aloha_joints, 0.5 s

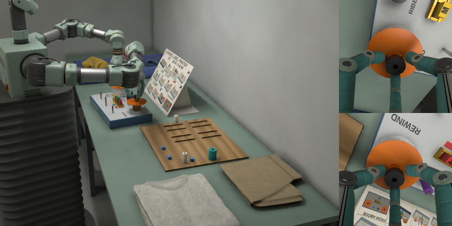R joints 83 21 -78 88 -140 123 121, 537 -84 137, 0 0 -100, 14 99 0, 36, tips 0 -26 147, 22 13 146, -24 12 146. L joints 100 33 -106 85 -106 93 -118, 562 190 137, -2 -6 -100, -75 -66 5, 36, tips 0 25 146, 23 -13 146, -22 -13 146. Torso joints 370. Base. Camera -272 -1832 866, 46 80 -40, 87 -50 0
[1.737, 0.581, -1.850, 1.476, -1.848, 1.626, -2.054, 0.25, 0.000, 0.025, 0.146, 0.023, -0.013, 0.146, -0.022, -0.013, 0.146, 1.445, 0.371, -1.361, 1.537, -2.446, 2.145, 2.110, 0.25, 0.000, -0.026, 0.147, 0.022, 0.013, 0.146, -0.024, 0.012, 0.146, 0.370, 0.000, 0.000, 0.000]

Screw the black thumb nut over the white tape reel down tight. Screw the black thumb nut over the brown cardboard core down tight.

[1.690, 0.570, -1.777, 1.490, -1.984, 1.720, -0.713, 0.27, 0.000, 0.027, 0.146, 0.023, -0.013, 0.147, -0.023, -0.014, 0.146, 1.558, 0.382, -1.549, 1.534, -2.216, 1.931, 0.936, 0.27, 0.000, -0.027, 0.147, 0.023, 0.014, 0.147, -0.023, 0.012, 0.146, 0.372, 0.000, 0.000, 0.000]
